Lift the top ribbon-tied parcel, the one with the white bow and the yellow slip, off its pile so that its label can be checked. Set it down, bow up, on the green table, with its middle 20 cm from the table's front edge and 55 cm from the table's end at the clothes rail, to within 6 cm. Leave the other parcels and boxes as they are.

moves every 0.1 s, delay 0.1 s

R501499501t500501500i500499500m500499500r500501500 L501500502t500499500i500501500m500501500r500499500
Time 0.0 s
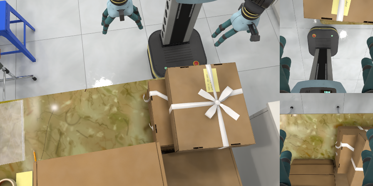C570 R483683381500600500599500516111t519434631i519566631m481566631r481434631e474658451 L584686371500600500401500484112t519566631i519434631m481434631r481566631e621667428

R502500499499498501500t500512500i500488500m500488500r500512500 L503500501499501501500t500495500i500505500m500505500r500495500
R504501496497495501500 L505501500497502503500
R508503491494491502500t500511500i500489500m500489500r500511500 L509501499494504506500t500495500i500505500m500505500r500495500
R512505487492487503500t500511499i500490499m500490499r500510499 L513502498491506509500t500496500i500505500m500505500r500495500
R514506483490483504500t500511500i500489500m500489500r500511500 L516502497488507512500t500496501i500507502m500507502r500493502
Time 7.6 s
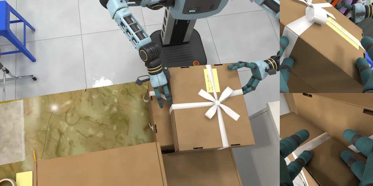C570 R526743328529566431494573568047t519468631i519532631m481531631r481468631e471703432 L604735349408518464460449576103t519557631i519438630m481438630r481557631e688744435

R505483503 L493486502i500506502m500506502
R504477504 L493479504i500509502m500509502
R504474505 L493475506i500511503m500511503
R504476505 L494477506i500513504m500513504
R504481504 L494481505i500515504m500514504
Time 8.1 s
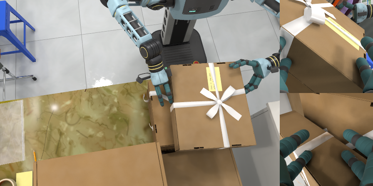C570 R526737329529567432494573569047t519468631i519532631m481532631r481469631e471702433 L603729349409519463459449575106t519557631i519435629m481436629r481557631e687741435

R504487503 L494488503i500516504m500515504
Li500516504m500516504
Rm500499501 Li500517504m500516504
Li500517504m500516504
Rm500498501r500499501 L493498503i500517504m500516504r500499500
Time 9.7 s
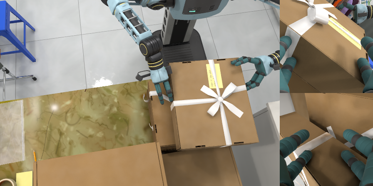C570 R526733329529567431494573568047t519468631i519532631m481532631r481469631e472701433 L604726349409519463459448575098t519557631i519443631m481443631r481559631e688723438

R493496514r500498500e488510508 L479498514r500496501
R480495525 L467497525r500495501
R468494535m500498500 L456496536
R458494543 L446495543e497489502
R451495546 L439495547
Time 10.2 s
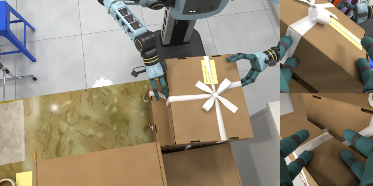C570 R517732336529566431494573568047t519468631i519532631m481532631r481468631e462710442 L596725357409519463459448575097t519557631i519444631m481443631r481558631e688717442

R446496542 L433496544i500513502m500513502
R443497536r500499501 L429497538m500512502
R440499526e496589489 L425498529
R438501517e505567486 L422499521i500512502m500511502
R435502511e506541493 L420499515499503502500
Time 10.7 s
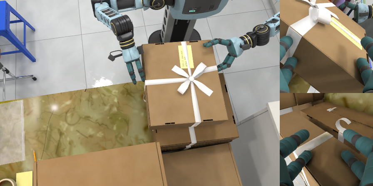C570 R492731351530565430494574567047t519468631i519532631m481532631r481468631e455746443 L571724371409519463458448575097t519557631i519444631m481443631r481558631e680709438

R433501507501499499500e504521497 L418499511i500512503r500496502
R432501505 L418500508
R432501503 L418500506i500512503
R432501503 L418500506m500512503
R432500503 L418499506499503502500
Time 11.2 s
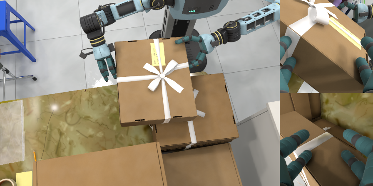C570 R466732353530566431493574567047t519468631i519532631m481532631r481468631e456751443 L543725374409519462458448574099t519557631i519442631m481442631r481557632e661703429

R433500503501499500500 L418500507r500497500
R433500502 L418500506i500514503r500498500
R434503503500499499500 L421503506498503502500m500514503
R436508504 L424508506i500516503m500515503r500499500
R447517504499500500500m500498501r500499500 L435520506r500500499
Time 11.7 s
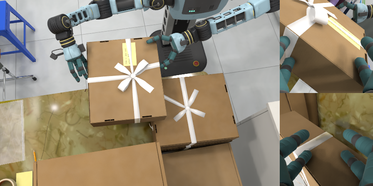C570 R436733353532567433493572569047t519468631i519532631m481531631r481468631e454737445 L513725375410520462457448574101t519557631i519440631m481440631r481555632e633700426

R464529502 L452535506m500516503e458545484
R482542501 L470548505i500517504m500517503r500501500e478554478
R495552501m500499500r500499500 L483555504r500501500e491562474
R503557501r500499500 L490558504i500517503r500501500
R507558500 L493559504i500517503m500516503
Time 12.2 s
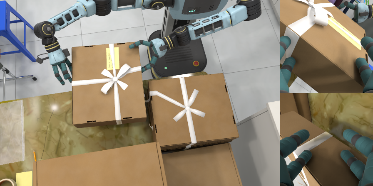C570 R419749354531567432493573568047t519468631i519532631m481531632r481468631e454735445 L496742376410519461457449574099t519557631i519442631m481442631r481557631e617716420

R508559500r500499500 L494559504
R508559501r500499500 L494559504499504502500
R507555502r500499500 L494554505
R507547503 L494546505
R507536502m500498499 L494536504m500515502
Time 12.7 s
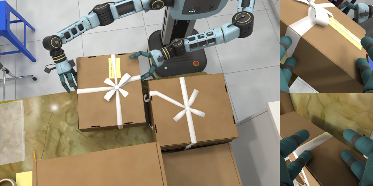C570 R419771354531567432492573568047t519468631i519532631m481532631r481469631e455752445 L497764376410519460456449574098t519557631i519443631m481443631r481558631e618733416

R507527502 L494526504
R507521502 L494520504
R507518502 L494516504r500499501
R507514502 L493512504i500515502
Lm500513502r500498501
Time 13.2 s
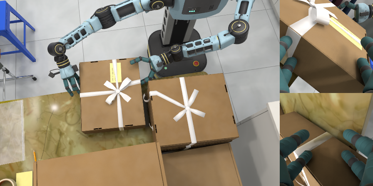C570 R419784354530567432492573568047t519468631i519532631m481532631r481469631e456759446 L497778376410519460456449574097t519557631i519444632m481444631r481559631e618746416

R507503502500499499500m500497500 L493502504i500513502
Li500511502r500496501
Li500510502m500510502r500495501
Lm500509502r500494501
R506501500m500500501 L493500505i500509502m500508502r500493501
R502501499r500502501 L498499506i500508502m500507503
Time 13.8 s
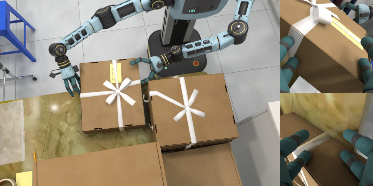C570 R419785354530566432493573568047t519468631i519532631m481530631r481467631e457759446 L497778375410519460456449574095t519557631i519446632m481446631r481561630e618747416

R497499498m500501501 L504497507i500507502r500492502
R492498498 L510496508i500507502m500507502
R488494499m500501500 L516494508i500506502m500506502r500493502
R488486504r500501500 L520492509i500503501m500503501r500494501
R491475508r500500499 L525490509i500495499m500496499
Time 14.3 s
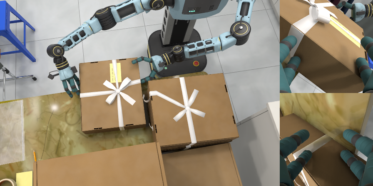C570 R417785353532566432493573568047t519468631i519532631m481531632r481468632e457755442 L499778377409518462459449575091t519557631i519450633m481450633r481556632e622747415

R495461513 L532486513i500492498m500493498r500500499
R499450516t500494500i500506500m500506500r500494500 L539483516m500493497r500504499
R509446521502498502500t500483500i500518500m500518500r500482500 L546479520i500495498m500495498e547481498
R520448524504497503500t500481500i500520500m500520500r500480500 L551477522r500504500e552478502
R536460528508494506500 L555475523r500502500
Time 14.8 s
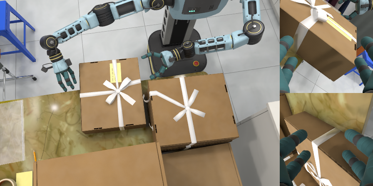C570 R415768358532567433491572568067t519458631i519541631m481541632r481459632e455749445 L515771383409518463460449576097t519557631i519444631m481444631r481556631e640739413

R549474530511493509500 L557474524
R560488531513492511500 L556474524
R565496531514491512500t500499500e504528515 L552476523
R568500531515490511500e501516519 L543480519
R569502530516489511500e497502522 L532485514
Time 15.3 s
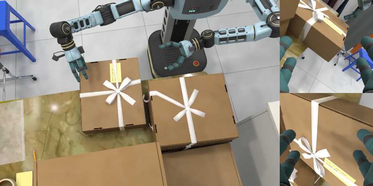C570 R436760370527581447476559577087t519448631i519552631m481552631r481448631e456761451 L537761392409517463460449576098t519557631i519443631m481443631r481557631e662729418

R570502530516489511500e494490522 L520490509
R570503529516489511500e493483519
R570502529516489511500e493480512 L505497503
R570503529516489510500
R571502529516489510500 L501499501
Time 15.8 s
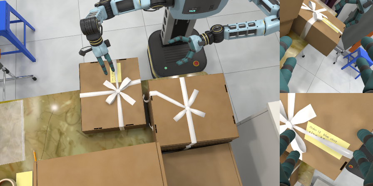C570 R461761380518593467458538583088t519448631i519552631m481552631r481448631e454758458 L544758395408517464460448576098t519557631i519443631m481443631r481557631e667727421

R571502529516489510500
R569504528516489511500
R567508528516490511500
R556518524514491509500
R543530518510494506500
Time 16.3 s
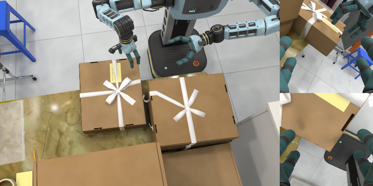C570 R489763391505599490442511581088t519448631i519552631m481552631r481448631e453748452 L544758395408518464460448576098t519557631i519443631m481443631r481557631e667727421

R526541511507496503500
R512546505
R504543501
R501535500
R500523500
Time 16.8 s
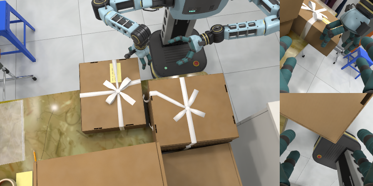C570 R500778395499600500438499578088t519448631i519552631m481552631r481448631e453746450 L544758395409518464460448576098t519557631i519443631m481443631r481557631e667727421

hold
R501504501
hold
hold
hold
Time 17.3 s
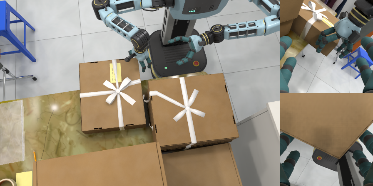C570 R500784395500600500437500578088t519448631i519552631m481552631r481448631e453748452 L544758395408518464460448576098t519557631i519443631m481443631r481557631e667727421

hold
hold
L502499501
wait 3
R495499494
R490499487
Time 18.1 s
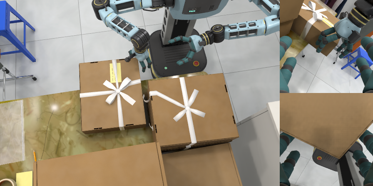C570 R500784395500600500437500578088t519448631i519552631m481552631r481448631e453748452 L544758395408518464460448576098t519557631i519443631m481443631r481557631e667727421

R484499480
R481499476
R478499473499499500500
R476499469
R474499468
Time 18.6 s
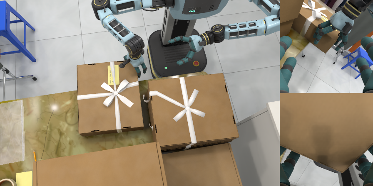C570 R492784385501600501437500578088t518448631i519553631m481552631r481448631e453744449 L544758395409517464460448576098t519557631i519443631m481443631r481557631e667727421

R474499467
R474499468499499501500
R474499468
R474499468
R474499467499499500500i500499501
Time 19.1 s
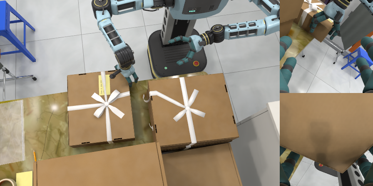C570 R481784371500600501436500577089t518448631i519553631m481552631r481448631e455737442 L544758395409518464460448576098t519557631i519443631m481443631r481557631e667727421

R474499468
R475499469e510484478
R479499474i500498500
R484499479
R491499488
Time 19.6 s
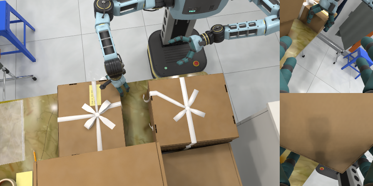C570 R472784360501600501435500576089t518448631i519553631m481552631r481448631e458731436 L544758395409518464460448576098t519557631i519443631m481443631r481557631e667726421

R496499495499499501500i500498500
hold
hold
hold
R505495506
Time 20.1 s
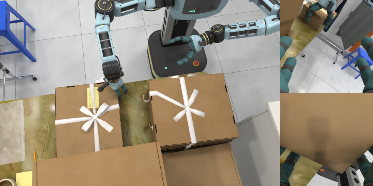C570 R470784358500600500435500576088t518448631i519552631m481552631r481448631e459730434 L544758395408518464460448576098t519557631i519443631m481443631r481557631e667726421

R509490512
R513479518
R514468521i500501500
R514457519
R512449516
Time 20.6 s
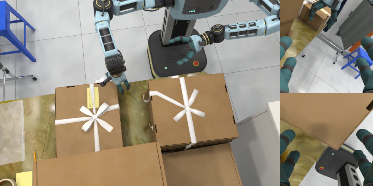C570 R474775363500600499435501576088t519448631i519552631m481552631r481448631e457731438 L544758395408517464460448576098t519557631i519443631m481443631r481557631e667727421

R509449513
R508454511
R506464509
R505473507
hold
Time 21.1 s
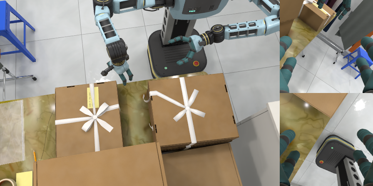C570 R477759367500600500435500576088t519448631i519552631m481552631r481448631e457728438 L544758395408517464460448576098t519557631i519443631m481443631r481557631e667727421

R502492503
hold
R501498501
hold
hold
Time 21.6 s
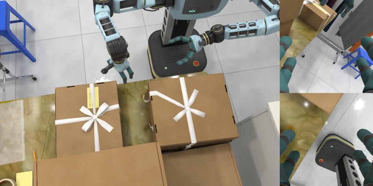C570 R477756368500600500435500576088t519448631i519552631m481552631r481448631e458726438 L544758395408518464460448576098t519557631i519443631m481443631r481557631e667727421

hold
hold
hold
hold
hold
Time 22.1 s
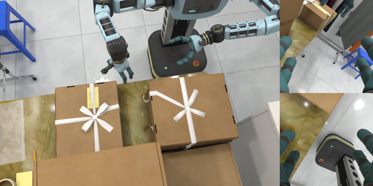C570 R477756368500600500435500576088t519448631i519552631m481552631r481448631e458726438 L544758395408518464460448576098t519557631i519443631m481443631r481557631e667727421

done
